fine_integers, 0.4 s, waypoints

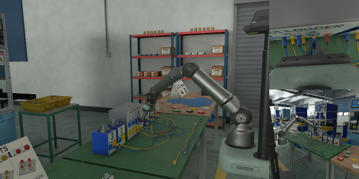R 695 -163 109, 42 0 -91, -1 -100 0, 12. Base. Camera 52 1442 587, 40 -91 -15, -92 -40 -3
69468,-16309,10873,30671,-157,6703,1204,0,0,0

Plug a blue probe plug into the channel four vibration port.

71383,-16340,10878,30548,-137,7114,7,5,10,3
